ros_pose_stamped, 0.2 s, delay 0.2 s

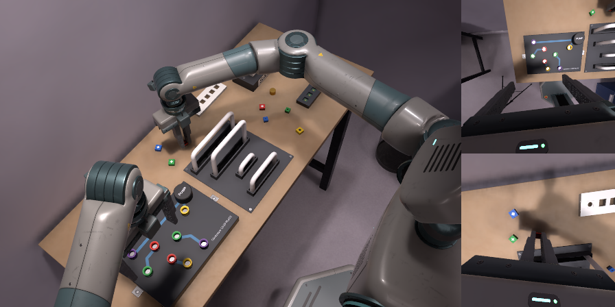R 727 -126 29, 0 0 -100, -35 -94 0, 14. L 512 238 265, 0 0 -100, 0 -100 0, 128. Base. Camera 179 386 1065, 32 -44 -84, -85 -52 -6
right_pose: {position: {x: 0.7268, y: -0.1259, z: 0.0292}, orientation: {x: 0.984, y: -0.178, z: -0.001, w: 0.000}}
right_gripper: {position: 0.0140}
left_pose: {position: {x: 0.5116, y: 0.2384, z: 0.2647}, orientation: {x: 1.000, y: 0.000, z: -0.001, w: 0.000}}
left_gripper: {position: 0.1280}
base: {forward: 0.0000, left: 0.0000, turn_left: 0.000}

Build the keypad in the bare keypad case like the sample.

right_pose: {position: {x: 0.7103, y: -0.1484, z: 0.1302}, orientation: {x: 0.963, y: -0.271, z: -0.001, w: 0.001}}
right_gripper: {position: 0.0000}
left_pose: {position: {x: 0.5112, y: 0.2384, z: 0.2649}, orientation: {x: 1.000, y: 0.000, z: -0.001, w: 0.000}}
base: {forward: 0.0000, left: 0.0001, turn_left: 0.000}
